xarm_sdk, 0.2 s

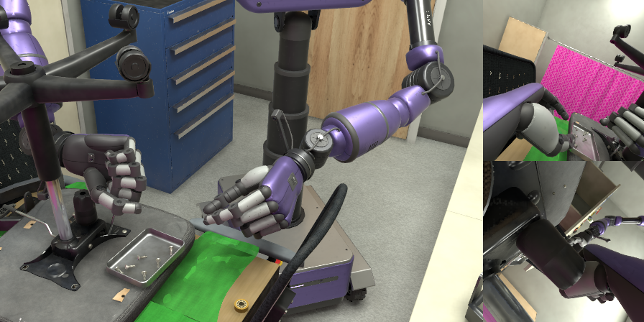R 656 -653 911, 99 11 7, -9 98 -17, 0, tips 61 113 179, 35 73 109, 9 79 110, -17 66 102, -39 65 96. L 657 -451 837, -8 -91 -41, -97 17 -19, 24, tips 26 -47 218, 36 -117 220, 4 -76 130, -17 -70 115, -37 -68 104. Camera 1647 -705 1605, -81 26 -52, 29 96 2
right.set_servo_cartesian([655.8, -652.8, 910.8, -66.5, 79.3, -60.8])
right.set_gripper_position(0)
right.move_thumb(61.2, 113.4, 178.7)
right.move_index(35.3, 72.8, 109.4)
right.move_middle(9.4, 79.2, 109.7)
right.move_ring(-17.0, 65.6, 102.3)
right.move_little(-38.5, 65.1, 95.6)
left.set_servo_cartesian([657.4, -450.6, 837.2, -155.2, -63.0, -122.3])
left.set_gripper_position(120)
left.move_thumb(26.3, -46.8, 218.0)
left.move_index(35.5, -117.1, 219.7)
left.move_middle(3.6, -76.3, 129.5)
left.move_ring(-17.1, -70.3, 115.5)
left.move_little(-37.3, -68.0, 104.4)

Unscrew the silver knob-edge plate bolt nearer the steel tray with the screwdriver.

right.set_servo_cartesian([656.8, -651.8, 911.9, -64.2, 78.5, -58.0])
right.move_thumb(60.6, 114.6, 178.0)
right.move_index(35.8, 71.7, 108.9)
right.move_middle(9.3, 82.9, 108.1)
right.move_ring(-17.0, 65.5, 102.1)
right.move_little(-37.9, 66.0, 95.0)
left.set_servo_cartesian([657.5, -450.3, 837.1, -155.2, -63.0, -122.2])
left.set_gripper_position(121)
left.move_thumb(26.4, -46.8, 218.0)
left.move_index(33.5, -117.4, 219.6)
left.move_middle(3.2, -76.5, 129.8)
left.move_ring(-17.2, -70.4, 115.2)
left.move_little(-37.0, -68.4, 103.9)
